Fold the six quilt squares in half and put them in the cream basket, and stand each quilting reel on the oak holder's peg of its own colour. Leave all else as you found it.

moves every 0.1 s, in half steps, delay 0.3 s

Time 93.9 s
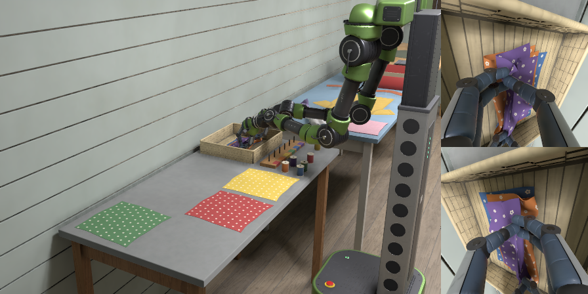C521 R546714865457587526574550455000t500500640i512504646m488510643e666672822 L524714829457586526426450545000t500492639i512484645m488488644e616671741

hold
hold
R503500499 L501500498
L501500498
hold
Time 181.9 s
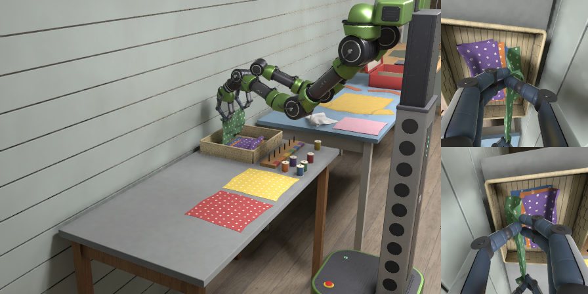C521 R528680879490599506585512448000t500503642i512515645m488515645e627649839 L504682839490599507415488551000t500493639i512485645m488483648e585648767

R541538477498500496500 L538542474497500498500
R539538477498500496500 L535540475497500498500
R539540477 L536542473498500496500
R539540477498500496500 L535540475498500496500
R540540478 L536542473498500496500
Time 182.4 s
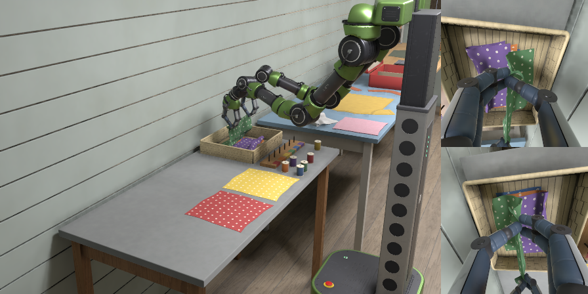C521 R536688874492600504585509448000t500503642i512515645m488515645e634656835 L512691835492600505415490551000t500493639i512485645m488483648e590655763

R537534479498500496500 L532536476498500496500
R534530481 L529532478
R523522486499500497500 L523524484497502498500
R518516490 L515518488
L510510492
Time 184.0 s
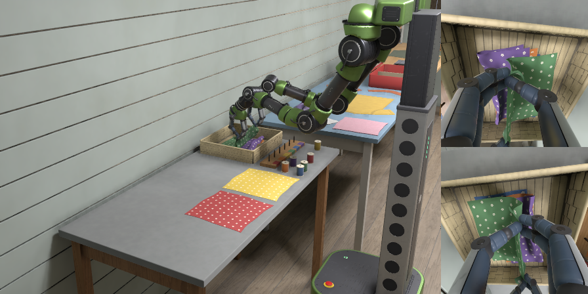C521 R543699870494600503585506448000t500503642i512515645m488515645e642662832 L519702830494600504415493552000t500493639i512485645m488483648e597661757

R461516527505498508500 L469514518505498508500
R462520526505498508500 L469518518505498508500
R464526527505498508500 L470522517505498508500
R465528525505498508500 L470526517505498508500
R466532523505498508500 L473528516505498508500
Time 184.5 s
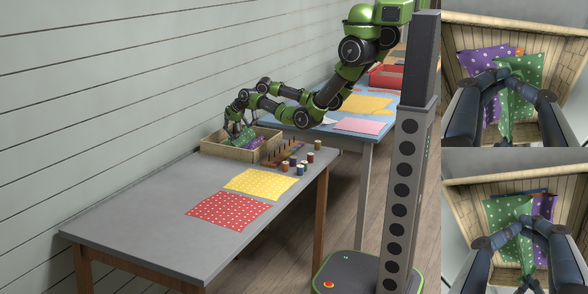C521 R534702875490599506586511449000t500503642i512515645m488515645e636658834 L512705834490599506414489551000t500493639i512485645m488483648e593658760

R467532522505498508500 L477530514505498508500
R471536519505498508500 L478530512505498508500
R474538519505498508500 L478532512505498508500
R475538517505498508500 L479532510503498507500
R479536515505498508500 L485530509503498507500
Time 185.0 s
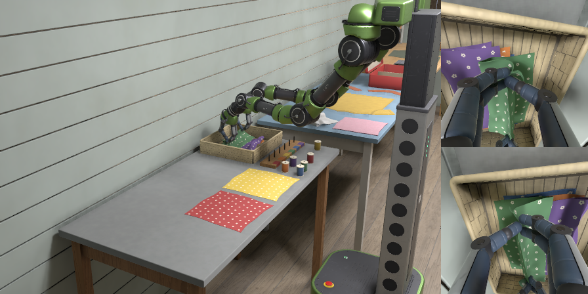C521 R526709880486599508586516451000t500503642i512515645m488515645e631654837 L506710838485599509414483549000t500493639i512485645m488483648e591655763

R484530511 L488526507
R490524508 L493522503
R494514506 L496514500501500503500
R499508502501500503500 L498506499
R502502501
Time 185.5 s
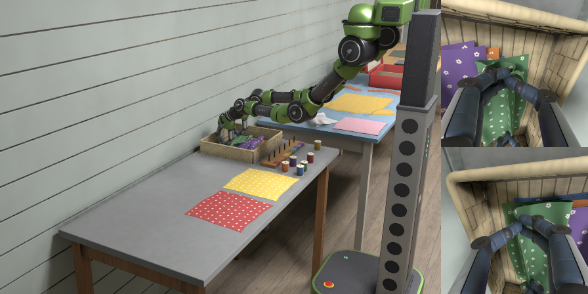C521 R521716883482598510585521453000t500503642i512515645m488515645e627649839 L502716841481598510415478547000t500493639i512485645m488483648e588652765

hold
hold
hold
Rt500506497i500493498m500493498 Lt500521506i500497502m500499498
Rt500490502i500502500m500502500 Lt500539507i500487503m500489498
Rt500472504i500512501m500511501 Lt500550505i500479502m500482497
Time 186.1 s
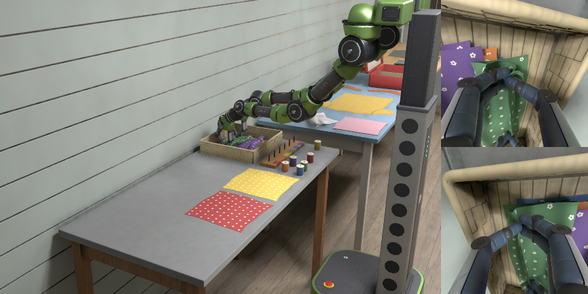C521 R520718884480597510585522453000t500503642i512515645m488515645e626648840 L501718841480597511415478547000t500493639i512485645m488483648e587651766

Rt500467503i500515501m500515501 Lt500532502i500484501m500485499
Rt500474502 L501498498t500508500i500493500m500493500
Lt500495500i500500499m500499501
Rt500496500 Lt500493500
Rt500499500
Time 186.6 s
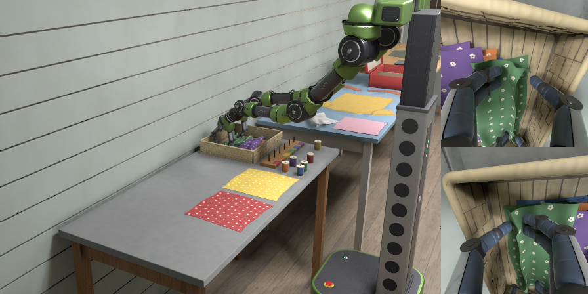C521 R520718884480597511585522453025t500481645i512523646m488523646e626648840 L501718841480597511415478547051t500538645i512469647m488470646e587651766

hold
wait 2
R501494498 L503496499
L503494499
R501492498 L503492499
R501492498 L501492498
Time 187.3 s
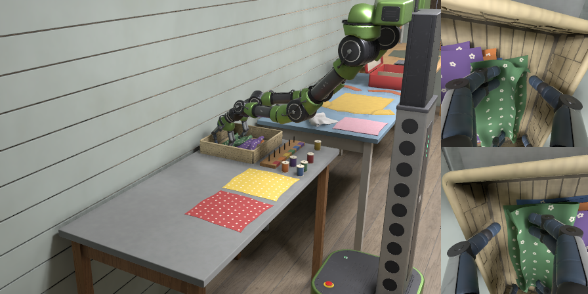C521 R520718884480597511585522453044t500469645i512530646m488530646e626648840 L501718841480597511415478547046t500532645i512470646m488469647e587651766

R501490498 L501490498
R501490498 L501490498
R501488498 L500488500
R500486500 L500488500
R497482501 L497484501
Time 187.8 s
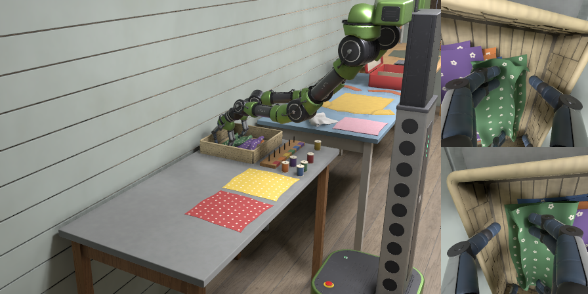C521 R520717884480597511585522453044t500469645i512530646m488530646e626648840 L501717841480597511415477547046t500532645i512470646m488469647e587651766

R496478500 L496480502500502500500
R494474501500502500500 L496474502
R496466500501502498500 L496464502
R497456498499502497500 L499454502499502497500
R500442493499504494500 L504444498498502496500
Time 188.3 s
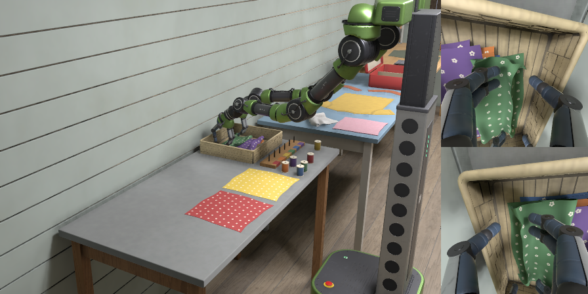C521 R519714884480597510585522453044t500469645i512530646m488530646e626648840 L500714842480597511415478548046t500532645i512470646m488469647e587651766

R506432487495504492500 L510434495495504492500
R519426479495504490500 L519428489495504490500
R535426468491504487500 L529426485493504486500
R552432460493504486500 L535432480491504485500
R560440455491502485500 L539440477491504485500
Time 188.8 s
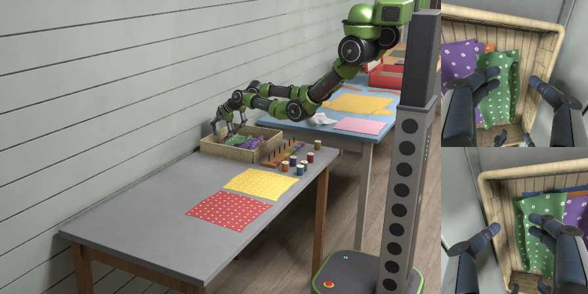C521 R519704883484598510585519450044t500469645i512530646m488530646e625647839 L501704842483598510415480549046t500532645i512469646m488469647e587651766

R558454459491502485500 L536452478490504486500
R545466467490502486500 L530466483491502487500
R530480479493502488500 L518478490493500488500
R516490489 L509488497
hold
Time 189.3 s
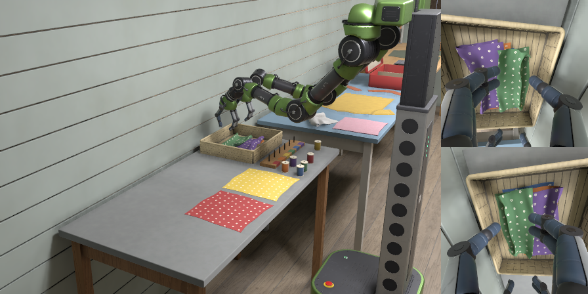C521 R529691875493600504585508448044t500469645i512530646m488530646e629652836 L508691838493600504415492553046t500532645i512469646m488469647e587651766

hold
hold
hold
hold
R497508501503500507500t500492500i500508500m500508500 L499508502503500507500t500507500i500492500m500493500
R492518505509500513500 L494518506507500514500
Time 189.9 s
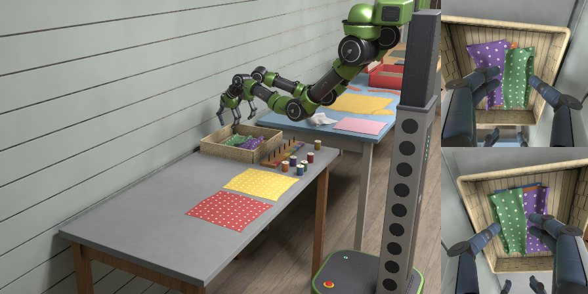C521 R532690873497600502585504447044t500469645i512530646m488530646e629652836 L509690837497600502415497552046t500532645i512469646m488469647e586650767

R487532509513500520500 L491532511514500523500i500494500
R486540510518500528500 L489540514518500528500
R484546511520500532500 L489546514520500532500
R484552511520500535500 L487550516522500533500
R481554511522500533500 L489554514522500533500
R482556512520500532500 L489558514520500532500
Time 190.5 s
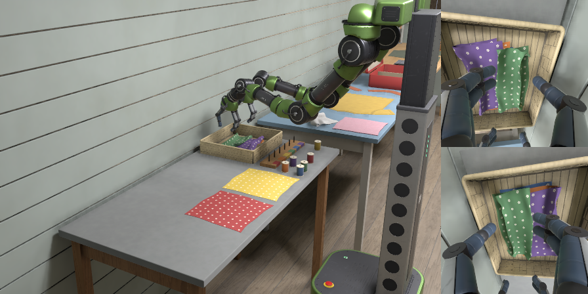C521 R529694875488599508584515448059t500461645i512537646m488537646e633655834 L507694839487599508416485552059t500539645i512463646m488463647e590654764

R482558512519500529500 L487560513519500529500
R485560509516498527500 L488558511516502527500
R490554505513498520500 L495554508513502520500
R497546501 L500544504
R501532498 L503532499
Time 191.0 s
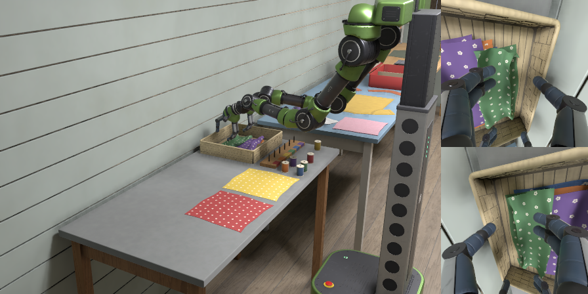C521 R525705878466592521577540451060t500461645i512538646m488538646e640661831 L504705843465591521422460548059t500539645i512463646m488462647e596660759

R503520499 L504520498
R505510496 L506510494
R508502495 L510504492
R514500493 L515500488
R516498489 L520498487
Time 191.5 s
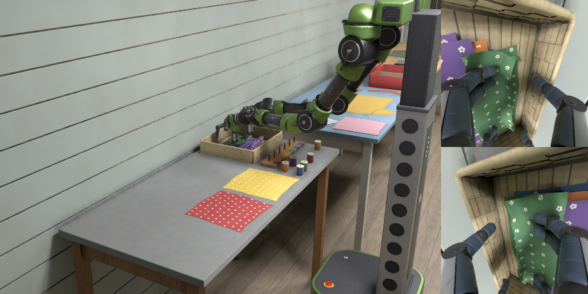C521 R523714879458587526574549454060t500461645i512538646m488538646e642662831 L503714844458587526426450546059t500539645i512463646m488462647e598661758

R519498489 L521498485
R519498489 L520498487
R516498489 L520500487
R516498489 L519498489
R514500490 L518498490
